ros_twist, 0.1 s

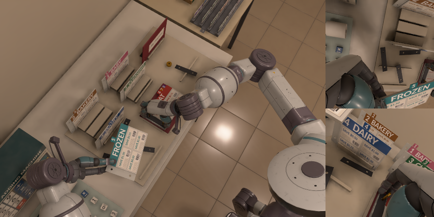R 701 11 44, -1 0 -100, 98 19 -1, 83, tips 21 9 153, 30 111 155, 6 115 154. L 680 306 213, -57 -79 -23, -23 -12 97, 0, tips 22 -48 153, 30 -68 154, 6 -68 154. Base. Camera 413 494 1386, 20 -37 -91, -76 -64 9

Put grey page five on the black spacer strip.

right_twist: {linear: {x: 0.000, y: 0.000, z: 0.000}, angular: {x: 0.00, y: 0.00, z: 0.00}}
right_gripper: {position: 0.069}
right_thumb: {thumb_x: 0.000, thumb_y: 0.000, thumb_z: 0.000}
right_index: {index_x: 0.000, index_y: 0.000, index_z: 0.000}
right_middle: {middle_x: 0.000, middle_y: 0.000, middle_z: 0.000}
left_twist: {linear: {x: 0.000, y: 0.000, z: 0.000}, angular: {x: 0.00, y: 0.00, z: 0.00}}
left_gripper: {position: 0.000}
left_thumb: {thumb_x: 0.000, thumb_y: 0.000, thumb_z: 0.000}
left_index: {index_x: 0.000, index_y: 0.000, index_z: 0.000}
left_middle: {middle_x: 0.000, middle_y: 0.000, middle_z: 0.000}
cmd_vel: {linear: {x: 0.000, y: 0.000}, angular: {z: 0.00}}
